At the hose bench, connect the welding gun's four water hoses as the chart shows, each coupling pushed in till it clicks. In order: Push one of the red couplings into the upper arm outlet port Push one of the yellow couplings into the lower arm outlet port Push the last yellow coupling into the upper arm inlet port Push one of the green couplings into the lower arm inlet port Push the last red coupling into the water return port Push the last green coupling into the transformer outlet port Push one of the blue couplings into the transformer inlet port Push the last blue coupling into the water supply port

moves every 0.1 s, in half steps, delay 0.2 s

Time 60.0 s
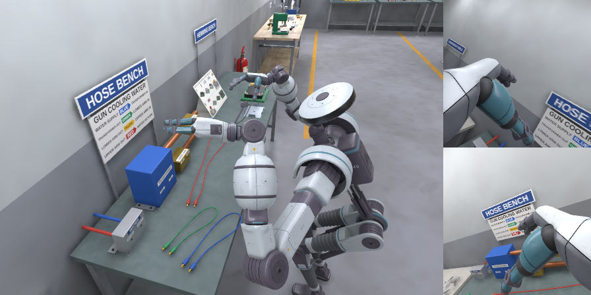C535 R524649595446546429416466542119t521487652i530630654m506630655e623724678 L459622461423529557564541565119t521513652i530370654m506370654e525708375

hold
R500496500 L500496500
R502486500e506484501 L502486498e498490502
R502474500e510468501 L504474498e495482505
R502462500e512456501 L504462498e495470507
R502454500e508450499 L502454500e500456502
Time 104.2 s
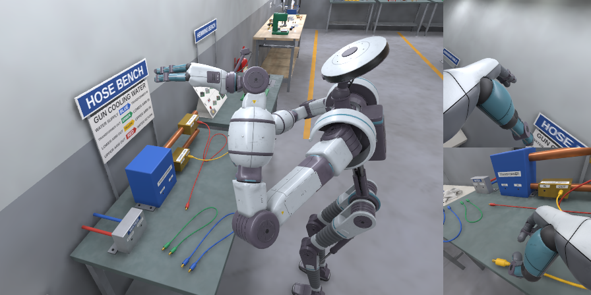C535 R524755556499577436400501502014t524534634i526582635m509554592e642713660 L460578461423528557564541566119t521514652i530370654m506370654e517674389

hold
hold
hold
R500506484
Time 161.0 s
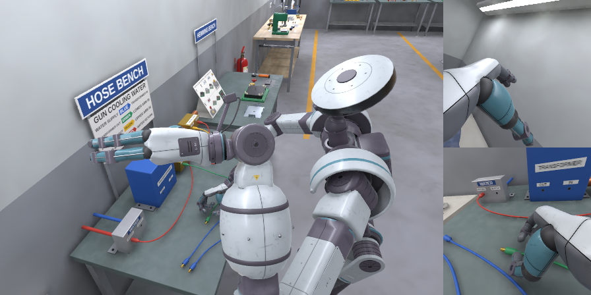C535 R472762476479577439406500533014t524534634i526582635m509555593e570706596 L446578365413529540549541577119t521514652i530370654m506370654e518674306

R499526490500500500500e497518488
hold
R500504500
hold
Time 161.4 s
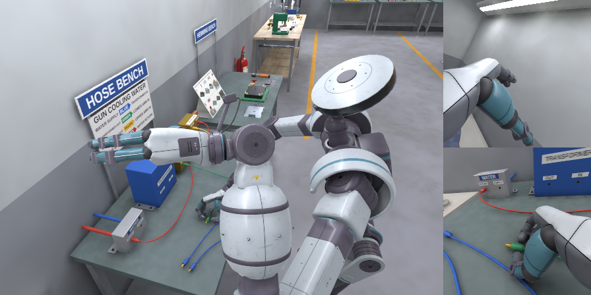C535 R471766474479577439406500533014t524534634i526582635m509555593e569708594 L447578365413528540549541577119t521514652i530370654m506370654e518673306

Rm499500500
hold
R498502498t500504500i500496501
Rt500505500
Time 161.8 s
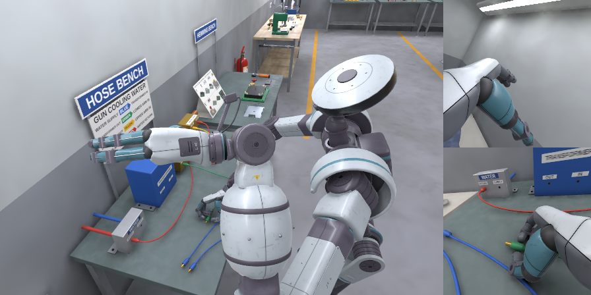C535 R471767474480577439406501533014t524534634i526582635m508554593e569708594 L447578365413528540549541577119t521514652i530370654m506370654e518674306

Ri500495500
R498504498i501494500
hold
Rt500502500i501495500
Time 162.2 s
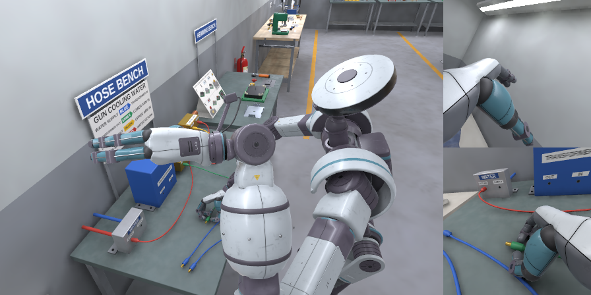C535 R471767474480577439406501533008t524537634i526576636m508554593e569708593 L447578365413528540549541577119t521514652i530370654m506370654e518674306

Rt500503500i500499500
Rt500499499i500498499
Rt500503498i501494498m501500498
Rt500506497i501491496m501500496
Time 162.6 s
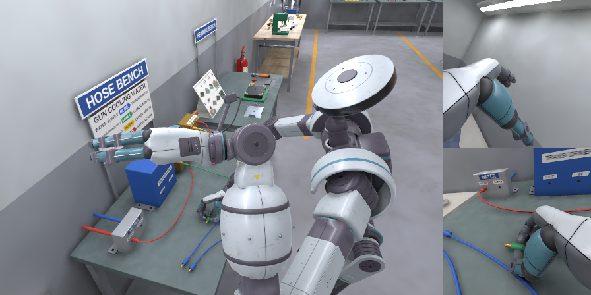C535 R471767474479577439406501533006t525538634i527574636m508554593e569708593 L447578365413528540549541577119t521514652i530370654m506370654e518674306

Rt500508497i501491496
Rt500509497i501492496m500500496
Rm500500496
R498492500m500500496
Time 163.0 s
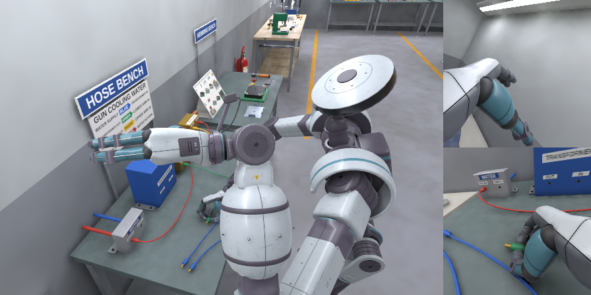C535 R471767474479577439406500533004t525538633i527571635m509554589e569709593 L447578365413528540549541577119t521514652i530370654m506370654e518674306

R498474500i501492496m500500496
R500456500t501508498i502493497m500500496
R500446500t501505498i501495498m500500496e491472511
R502452500t501504499i501496499m500500496e489472509
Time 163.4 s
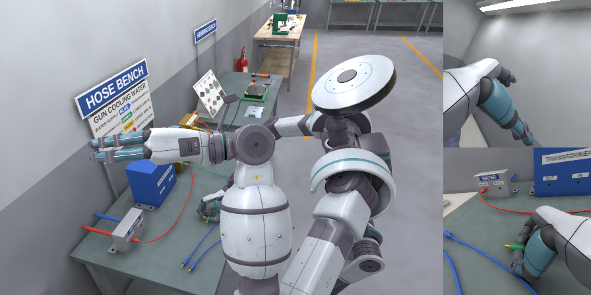C535 R470763474479577439406500533004t524538633i527571635m509555584e568707594 L446578365413528540549541577119t521514652i530370654m506370654e518674306

Rm500501498
R500496500
hold
hold
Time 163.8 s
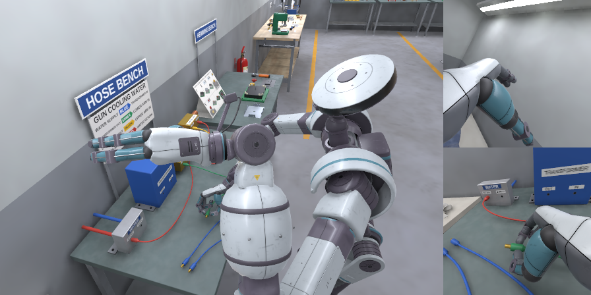C535 R471756474479577440406500533005t524538633i527571636m509555579e567703595 L447578365413528540549541577119t521514652i530370654m506370654e518674306

hold
R491484507500510498500
R481466514501522494500t501507497i501493496m500500501
R472454520499530492500t501511496i501490494
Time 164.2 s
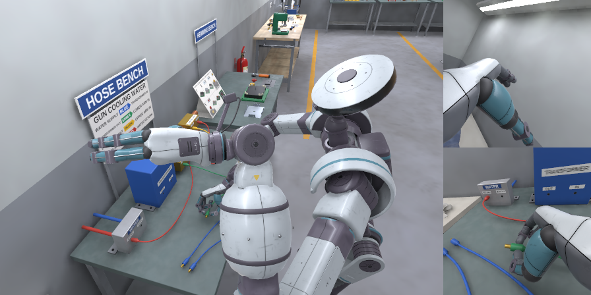C535 R470756474479577440406500534005t524538633i527571636m509556580e567703595 L447578365413528540549541577119t521514652i530370654m506370654e518674306

R470452522499534490500t501514494i502487492e467492485
R468454521499536490500t502516493i503485492m500500499e460492480
R470458522499536490500t503517492i504484491e460496476
R474468522499536490500t504519491i504482490e462502475
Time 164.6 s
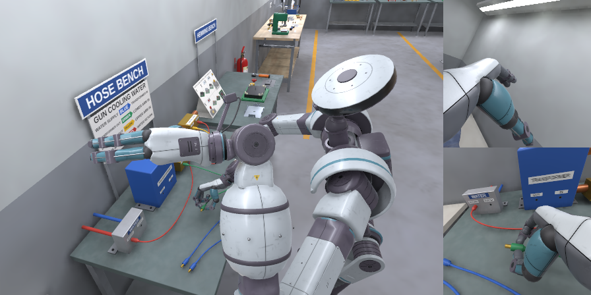C535 R464746479471578444416506553004t523539633i527571635m509556580e561702592 L447578365413528540549541577119t521514652i530370654m506370654e518674306

R474472520499538492500t503521490i504481488m500500499e462504471
R476484518499538492500e465508469
R478490518497536492500e467510467
R480500518495536492500t504521490e471516467
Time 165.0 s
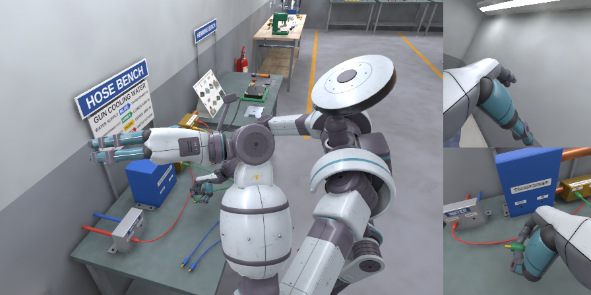C535 R459739483462579451433513573003t523540633i527570635m509556579e554703587 L447578365413528540549541577119t521514652i530370654m506370654e518673306

R482502519495538492500e471518465
R483502517495538492500e471516463
R483504517495536492500e473516466
R481504516495536494500e475516466
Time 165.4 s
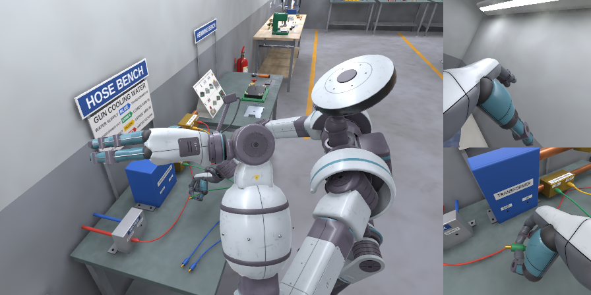C535 R454739488454579460459521589003t522540633i528570635m509556579e549706581 L447578365413529540549541577119t521514652i530370654m506370654e518673306

R480504518495538494500e477518464
R480502518492538495500e477516464
R483504517492536495500
R482506519492536495500
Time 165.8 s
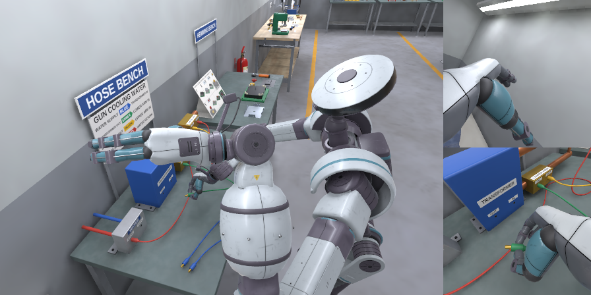C535 R450739492449580468481526595003t522540633i528570635m509556579e544710574 L447578365413528540549541577119t521514652i530370654m506370654e518673306

R478504518492536495500
R472512522492536497500e483514464
R464522523492536497500e483514466
R449536528492534497500e483514464
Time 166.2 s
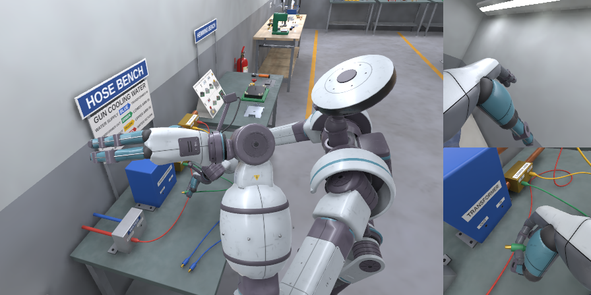C535 R446741496444580476507533594003t522540633i528570635m509556579e541714567 L447578365413528540549541577119t521514652i530370654m506370654e518674306

R439548531492530499500e483516464
R439546529494524501500e484510471
R448544526496516502500
R458534518498510502500
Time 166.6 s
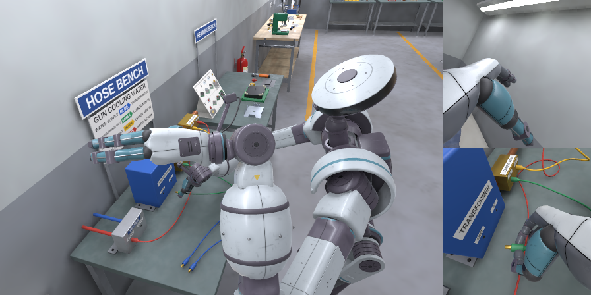C535 R434749503441579485529538588003t522540633i528570635m509556579e538716560 L447578365413528540549541577119t521514652i530370654m506370654e518674306

R469524515498508502500t506521490
R483512507
R494504501
Rt505519491i503482490
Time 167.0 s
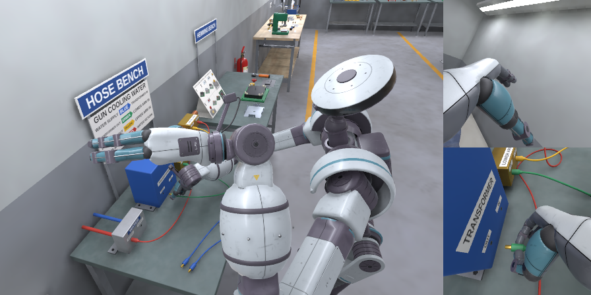C535 R426756507439579488536540584003t523540633i528570635m509556579e536718557 L447578365413528540549541577119t521514652i530370654m506370654e518674306

Rt504515493i502486492m500501499
R498500502t504511496i502489495m500501498
R490502505t504510496i502491496
R479502508502502500500t503510496
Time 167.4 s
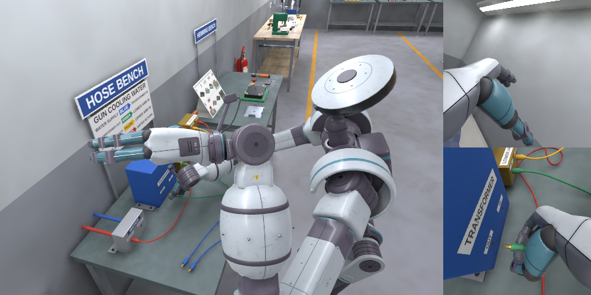C535 R426756507439578488535540584004t523539633i527570635m509556578e536718557 L447578365413528540549541577119t521514652i530370654m506370654e518674306

R475504510m500500501
R477504508500502502500e490490495
R488504505500502502500
R496500502
